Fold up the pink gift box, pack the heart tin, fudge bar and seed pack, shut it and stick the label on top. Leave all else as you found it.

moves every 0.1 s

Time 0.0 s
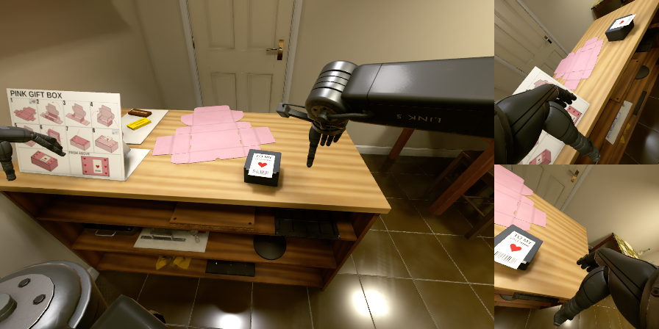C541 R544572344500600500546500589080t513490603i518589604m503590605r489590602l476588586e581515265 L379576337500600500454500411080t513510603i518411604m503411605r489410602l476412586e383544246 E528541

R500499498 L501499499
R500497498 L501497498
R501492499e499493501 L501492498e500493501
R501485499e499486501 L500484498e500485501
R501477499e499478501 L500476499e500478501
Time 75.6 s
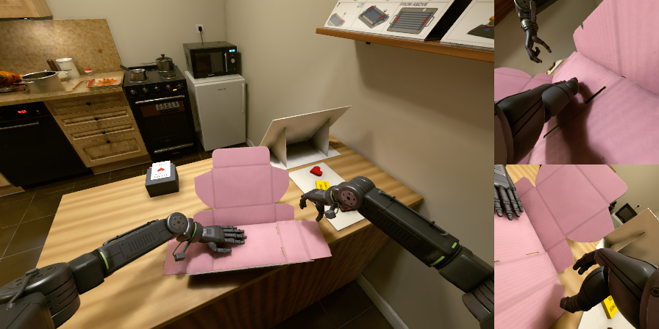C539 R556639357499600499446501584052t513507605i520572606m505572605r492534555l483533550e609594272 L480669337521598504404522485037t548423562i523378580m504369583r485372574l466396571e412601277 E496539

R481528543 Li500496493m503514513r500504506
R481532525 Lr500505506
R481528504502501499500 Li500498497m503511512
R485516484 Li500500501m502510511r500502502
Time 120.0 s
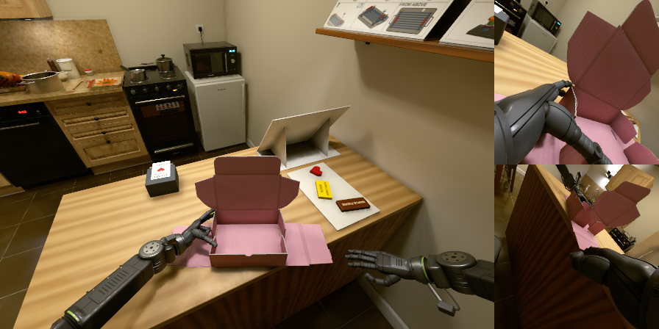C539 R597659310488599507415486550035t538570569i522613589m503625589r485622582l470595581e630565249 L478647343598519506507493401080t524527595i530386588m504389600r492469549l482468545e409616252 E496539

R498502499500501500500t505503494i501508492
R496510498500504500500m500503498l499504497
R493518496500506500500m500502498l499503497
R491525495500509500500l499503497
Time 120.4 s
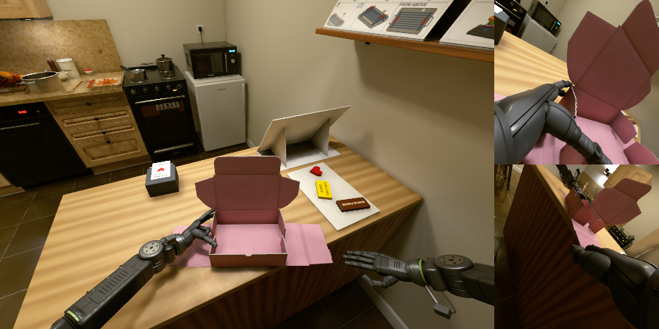C539 R596662310488599508417486554038t543573564i523620581m503628586r485622582l469599577e629566249 L478647343598519506507493401080t524527595i530386588m504389600r492469549l482468545e409616252 E496539

R489529494500510500500l499503496
R485524494500509500500l499503496e497524489
R478514497t501500499l499503496e497518493
R473504499t501501498e498511496
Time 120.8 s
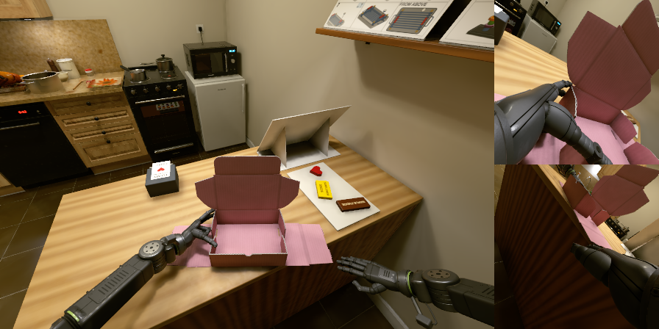C539 R591671308489599508423486562038t543573563i523621581m503628586r485622582l469601575e628574247 L478647343598519506507493401080t524527595i530386588m504389600r492469549l482468545e409616252 E496539

R470500502e498507500
R475492504502498501500t500501498l499503496e499504500
R483480507503496503500e501498497
R490472509505493506500t499500499m501501499e502495495
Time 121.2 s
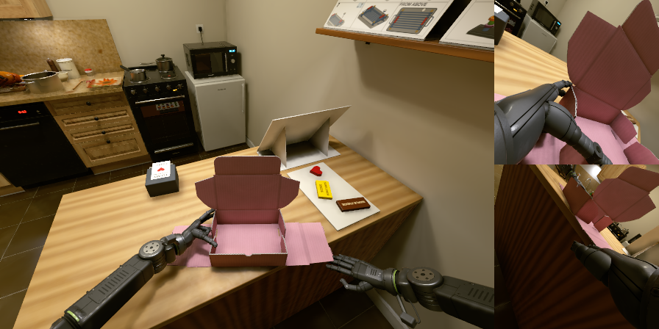C539 R583668310488599510422484560037t544574561i523621581m503628586r485622582l468602573e628576247 L478647343598519506507493401080t524527595i530386588m504389600r492469549l482468545e409616252 E496539

R493470511506491508500l499503496e501498495
R491473514507490511500m502501499e499506496
R489476516507489512500t500499499l499503496e496515497
R486478517506488512500t501499500e494520499
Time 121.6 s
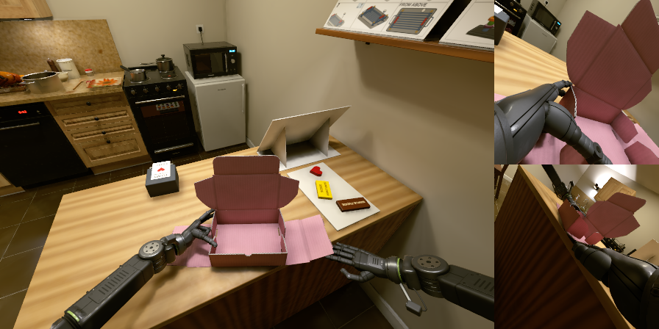C539 R579659315475596515418471549037t543575560i523620582m505629586r485622582l467604571e628577245 L478647343598519506507493401080t524527595i530386588m504389600r492469549l482468545e409616252 E496539

R484478517505488509500t502500501i499501499m499500500l500501498e493520503
R482477518504488507500i499502498m498500500
R480476518502488505500i498502497m497501499
R483480514501490503500i499503495m497501499
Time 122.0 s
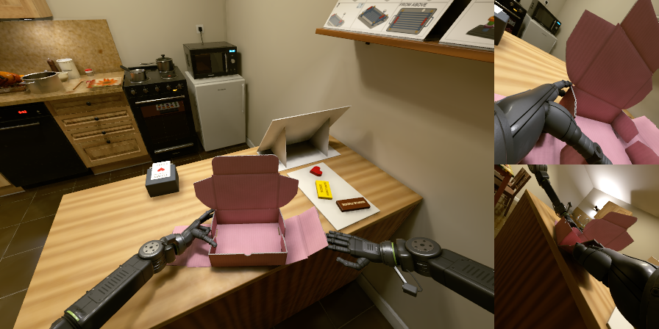C539 R573651321463592515415460535037t545574561i522621582m503628586r485622582l468604571e625583247 L478647343598519506507493401080t524527595i530386588m504389600r492469549l482468545e409616252 E496539

R489488507i500503495
Rt501500501i501501498m500502497
Ri502499502m502502498
Rt499500500i503497505m503501499
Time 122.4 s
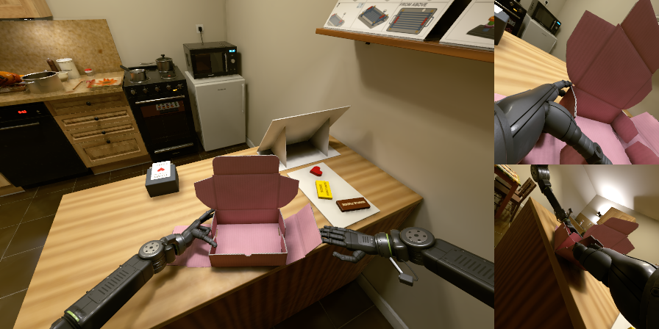C539 R571648323462591513414460530038t546575562i522622579m502629585r485622582l468604571e625584249 L478647343598519506507493401080t524527595i530386588m504389600r492469549l482468545e409616252 E496539

Ri502497504m504500499
Ri500499501m505501498 L503503498
Rt500499500i499502498m505501498 L505503498
Rt501500501 L506503498
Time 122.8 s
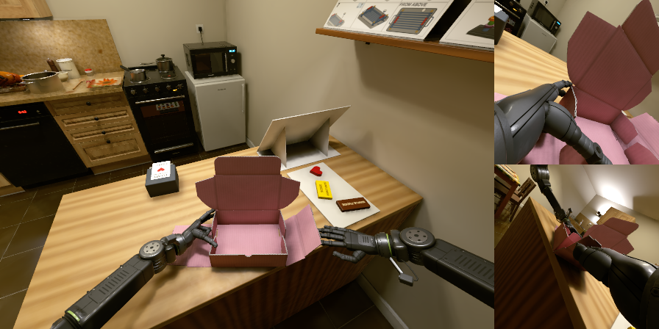C539 R571648323462591513414459531036t544574562i523619584m507628586r485622582l468604571e625584249 L478647343598519505507493401080t523527595i530386588m504389600r492469549l482468545e409616252 E496539

Rt502500501m499503497
Ri500502497m495502499
Rt499500499m491500500
Rm490500500
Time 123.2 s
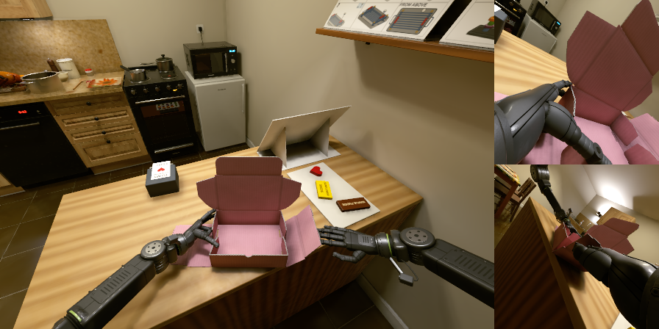C539 R571648323462591513414459530038t546574562i523621581m503629586r485622582l467604571e625584249 L479647343598519506507493401080t523527595i530386588m504389600r492469549l482468545e410616253 E496539

Ri500503497m493499500
Rm499501498
Rt501500501i500503496m505502498
Rt502500501i499503496m506501500 L504503498
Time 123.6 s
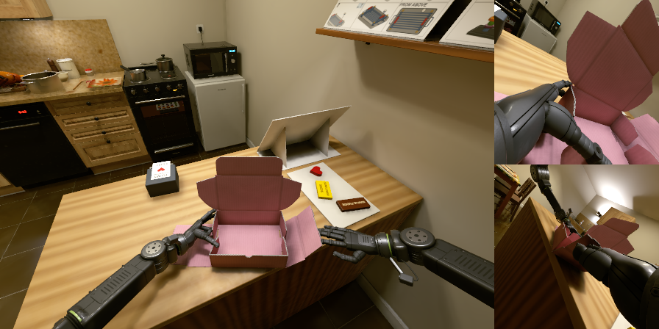C539 R571648323462591513414459530038t545574562i523622580m499629585r485622582l467605570e625584249 L479647343598519506507493401080t523527595i530386588m504389600r492469549l482468545e410616252 E496539

Ri499503496m505500501 L507503498
Rt499500499i499503495m506499501
Ri500503495m503501498
Ri501503495m500501499 L502503499
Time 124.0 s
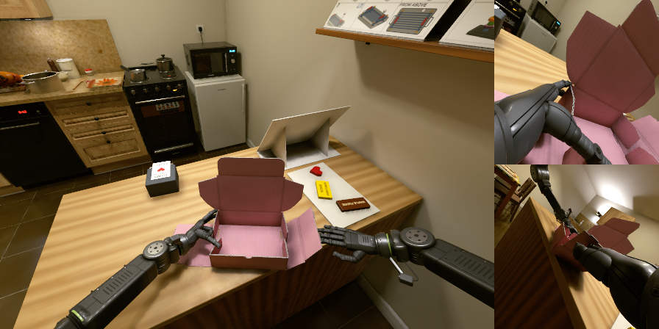C539 R571648323462591513414459530039t545574561i522624577m505629585r485622582l467605570e625584249 L481647343598519506507493401080t523528594i530386587m504388600r492469549l482468545e410617253 E496539

Ri502503495m498500500
Rt501500501i503503496m497498502
Rt502500501m499499501
Ri502500499 L504503499
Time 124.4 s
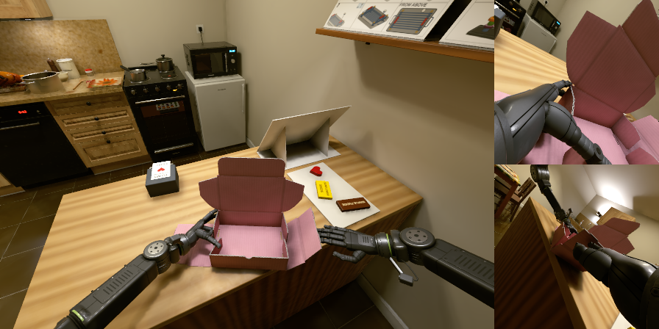C539 R571648323462591513414459530040t546574562i524626574m503628586r485622582l467605570e625584249 L481647343598519506507493401080t523528594i530386587m504388600r492469549l482468545e410617253 E496539

Rt499500500i500496506 L507503498
Ri498492510 L507503498
Ri496492510
Ri496493508m501500500
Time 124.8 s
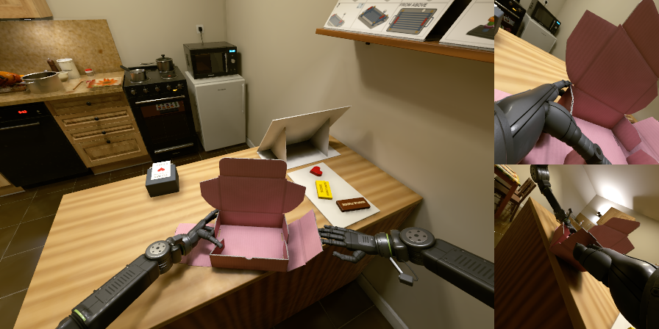C539 R571648323462591513414459530036t545575562i523619583m503629586r485622582l467605570e625584249 L482647343598519506507493401080t523529594i530386587m504388599r492469549l482468545e411617253 E496539

Rt501500500i499500500m501500499
Rt502500501i501502497
Ri502503496m501501498 Lt484496502i492502503m499504501
Rt499500500i501502498m501502498 Lt482494503i491503504m499503501
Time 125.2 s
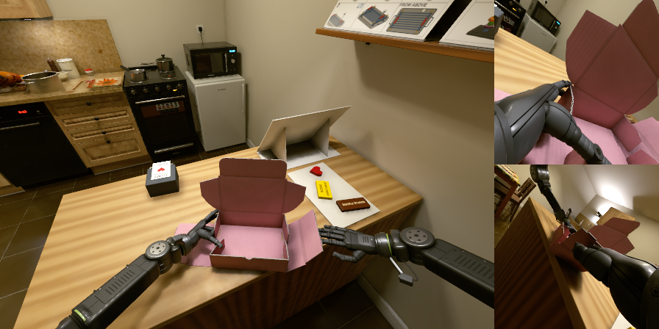C539 R571648323462591513414459531036t546574563i522619582m504628586r485622582l467605570e625584249 L482647343598519506507493401080t523529594i528386588m504388599r492469549l482468545e411617253 E496539

Rm501502499 Lt480492503m499504501
Rm501500501 Lt478492503m499506502
Rm501500500 Lt477491502m500508503
Rt501500500 Lt477491503m500508504
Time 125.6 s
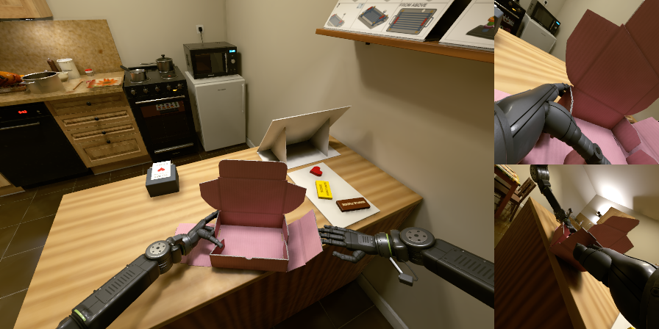C539 R571648323462591513414459531037t545575562i522620582m504628587r485622582l467605570e625584250 L482647343598519506507493401080t522528595i522387590m503392600r492469549l482468545e411617253 E496539

Rt502500501m500501498 Lt477491502m501507504
Rm500502497
Rt499500500m500503497 Lt486497501m501497499
Rt498500499m499503496 Lt487496503m501496499
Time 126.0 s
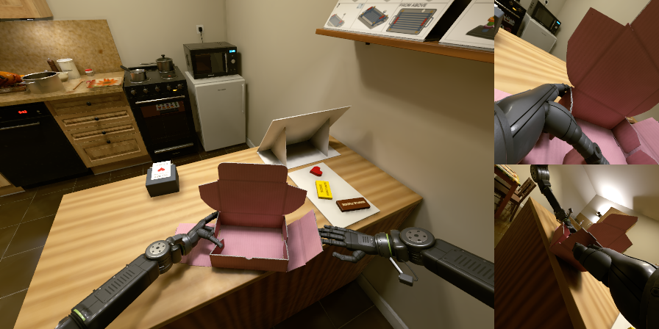C539 R571648323462591513414459531037t546575563i522620582m504629585r485622582l467605570e625584250 L482647343598519506508492401080t522527595i521388591m503393601r492469549l482468545e411617254 E496539

Rt499500499 Lt488495503i498501501m501495499
Rm499503496 Lt488494503m501497499
Rt501500500 Lt484501499m500501500
Rt502500501m500504495 Lt482499500m499503501
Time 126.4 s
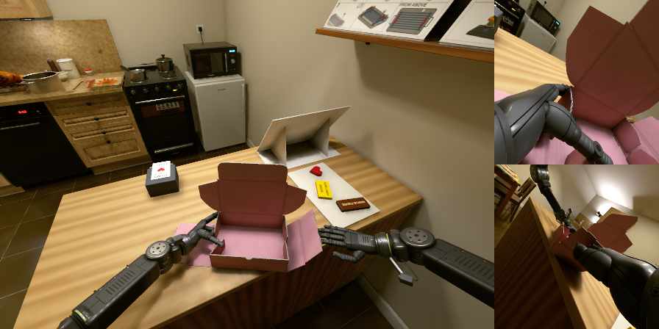C539 R571648323462591513414459530038t545575562i522620582m503631583r485622582l467605570e625584249 L482647343598519506507493400080t525525596i520387590m504389600r492469549l482468545e411617253 E496539

Rm501503495
R496497499501499501500t506492507i498482514m501471520r503474517l504489512
R485486494501496503500t508474523i495458524m501430519r504462519l509476520
R473477492502493505500t494451537i496464520m500438515r504466515l508479516
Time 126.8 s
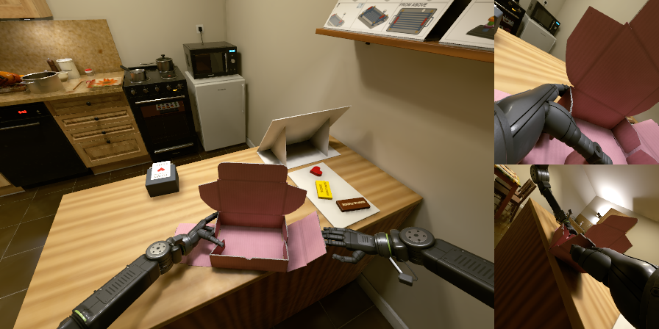C539 R569647322460591513414458529022t552566571i520602596m504600604r488599597l472594581e625583249 L482647343598519506507493400080t524525597i519387590m503391600r492469549l482468545e411617253 E496539

R469476498502491506500t462433534i497477509m500470500r502482505
R470482507502490507500t460453521i499493502m500501500
R472487513502491508500t470469505i500499501m500509502
R472491515501492508500i500501500m500509501
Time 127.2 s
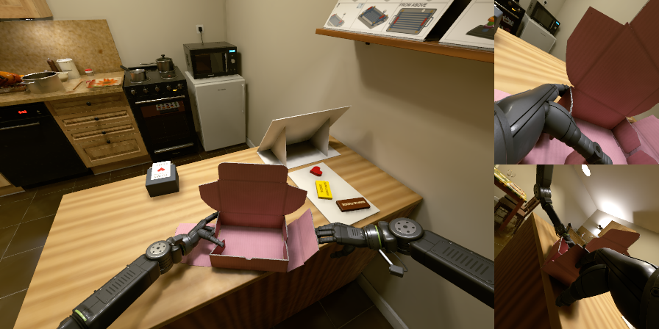C539 R558640323452587511415451518059t517505606i517580606m504572604r490582602l476580590e623587252 L482647343598519506507493400080t524525597i519388590m503391600r492469549l482468545e411617253 E496539

R472493513501494507500t496493499m500508501
R471494511501495506500m500507500
R472495509501497506500m500506500l500503499
R473496509501497505500e487512514
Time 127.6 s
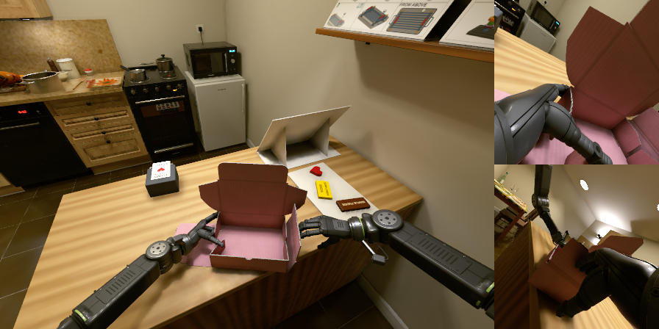C539 R548637327444583508418444512070t513498605i518580606m504581605r490581602l477579590e617594258 L482647343598519506507493400080t524525597i519388590m503391600r492469549l482468545e411617253 E496539

R474497508501498503500m500501500
R475498509501497502500i500502500m500499500
R476500509
R477502509500498500500
